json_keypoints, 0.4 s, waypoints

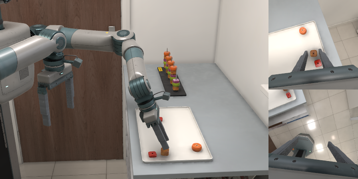R 486 -193 1075, 0 0 -100, 0 -100 0, 128. L 790 71 881, 38 14 -91, 34 -94 0, 47. Base. Camera 1161 -1058 1644, -37 83 -41, 91 41 0
{"right": {"points": [486.1, -192.6, 1195.0, 485.9, -118.5, 1075.0, 485.8, -266.5, 1075.0]}, "left": {"points": [743.9, 54.0, 990.9, 801.1, 39.0, 881.2, 778.1, 102.3, 881.2]}, "base": [0.0, 0.0, 0.000]}

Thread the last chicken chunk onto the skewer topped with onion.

{"left": {"points": [743.7, 56.9, 954.7, 799.4, 40.2, 844.9, 781.0, 101.8, 845.0]}}
